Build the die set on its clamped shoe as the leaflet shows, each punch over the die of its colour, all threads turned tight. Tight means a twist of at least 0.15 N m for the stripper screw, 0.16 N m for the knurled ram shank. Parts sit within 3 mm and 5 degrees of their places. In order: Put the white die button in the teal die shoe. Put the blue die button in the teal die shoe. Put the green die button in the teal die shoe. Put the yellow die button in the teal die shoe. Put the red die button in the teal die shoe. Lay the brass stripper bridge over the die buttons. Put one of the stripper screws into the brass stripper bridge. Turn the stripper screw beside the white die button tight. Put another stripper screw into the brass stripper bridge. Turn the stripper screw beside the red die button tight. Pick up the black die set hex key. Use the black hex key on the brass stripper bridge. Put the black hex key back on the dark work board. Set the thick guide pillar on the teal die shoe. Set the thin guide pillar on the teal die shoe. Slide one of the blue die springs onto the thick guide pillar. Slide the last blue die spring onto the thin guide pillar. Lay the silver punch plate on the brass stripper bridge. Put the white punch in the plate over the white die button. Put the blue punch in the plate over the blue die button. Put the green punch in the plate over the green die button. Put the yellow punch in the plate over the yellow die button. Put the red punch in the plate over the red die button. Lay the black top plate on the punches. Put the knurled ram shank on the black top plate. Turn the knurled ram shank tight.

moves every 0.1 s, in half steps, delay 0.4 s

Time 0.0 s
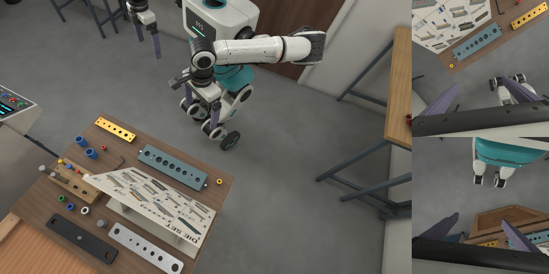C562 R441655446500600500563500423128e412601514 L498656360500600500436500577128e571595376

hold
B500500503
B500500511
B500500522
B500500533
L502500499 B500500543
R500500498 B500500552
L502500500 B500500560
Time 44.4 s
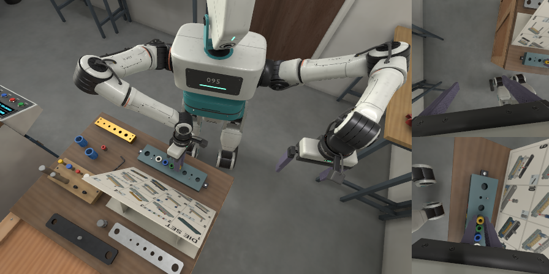C562 R474717332487596476456472415021e422609359 L577656306500600500402500520128e623595364

R497504495533500483500
R497502495529500484500
R499500498517500490500
hold
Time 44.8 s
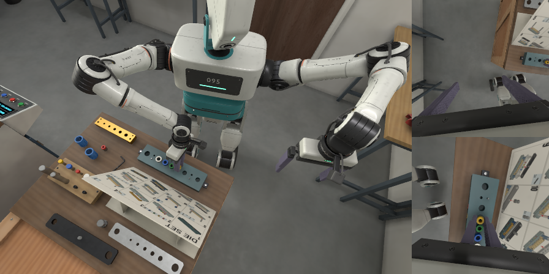C562 R474717331490598482455480413021e421609360 L577656306500600500402500520128e623595364

hold
R500506500
R500510498
R500512498
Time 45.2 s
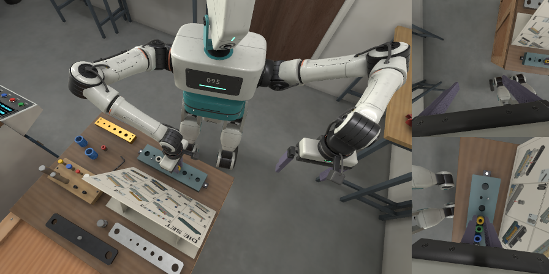C562 R474717331500600500454500411021e414616361 L577656306500600500402500520128e623595364

R500512500
R500510500
R500506500
hold
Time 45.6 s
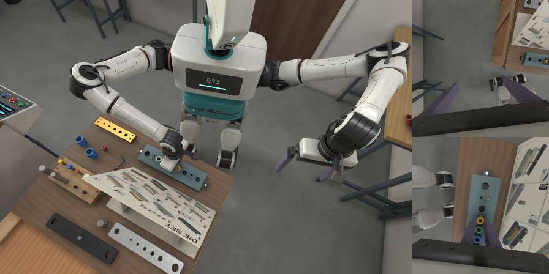C562 R474719331500600500454500411021e414616360 L577656306500600500402500520128e623595364

hold
R500502500500500500510
hold
hold
hold
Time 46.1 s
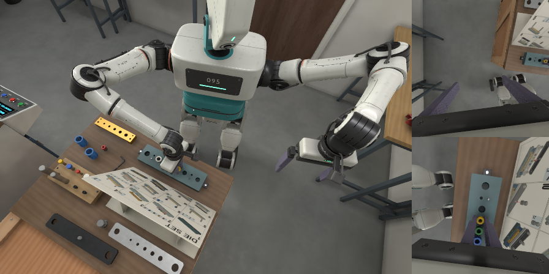C562 R474721331500600500454500411021e414617360 L577656306500600500402500520128e623595364

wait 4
R496486501
R487472503500498500500
R462472511500496500500
R434482519500494500506e445488548
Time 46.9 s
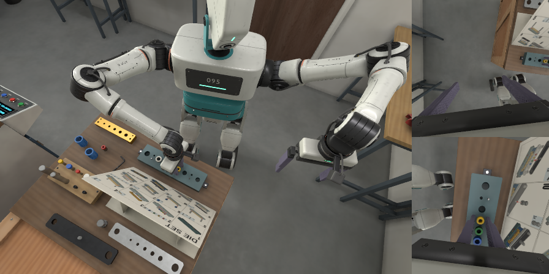C562 R474721331500600500454500411031e415617360 L577656306500600500402500520128e623595364

R414488524500492500500e433494562
R407490529502492500500e421516571
R402494530502492500500e419532579
R402496530500492500500e423540588
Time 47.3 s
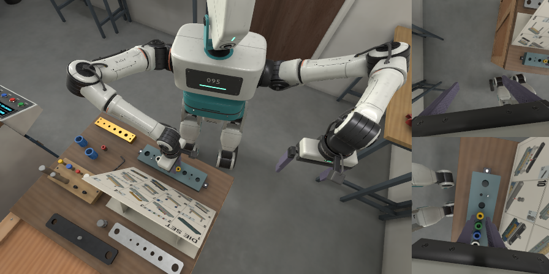C562 R470716332500600500455500411031e410615363 L577656306500600500402500520128e623595364

R402496530500492502500e433544591
R402498530501492502500e445544590
R402500530501492502500e455546592
R400498529501492502500
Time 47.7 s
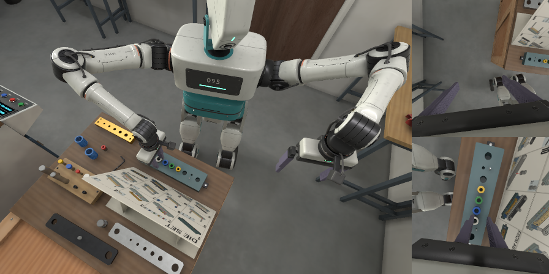C562 R450714338501600500461500408037e394618379 L577656306500600500402500520128e624595364

R400498529501492502500
R403500528500492500500
R403502528500492500500
R401502527501492502500
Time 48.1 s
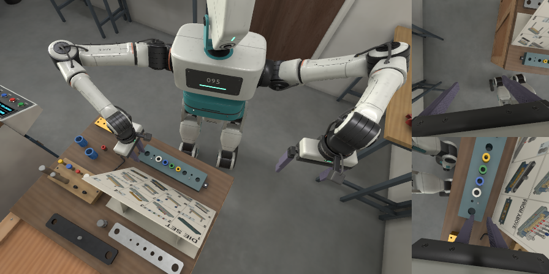C562 R428714344501600500467500406037e381628401 L577656306500600500402500520128e624595364

R405504528501492502500
R409506525500492502500
R429508520500494502500
R453510515501496502500
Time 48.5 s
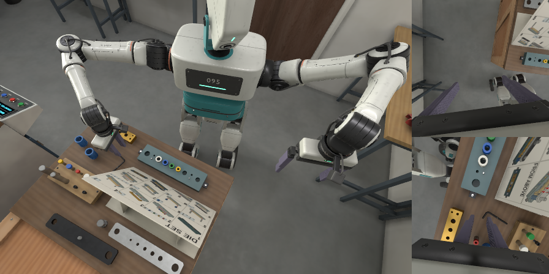C562 R407713351501600499473500404037e377637420 L577656306500600500402500520128e623595364

R476506506
hold
R500500500
hold
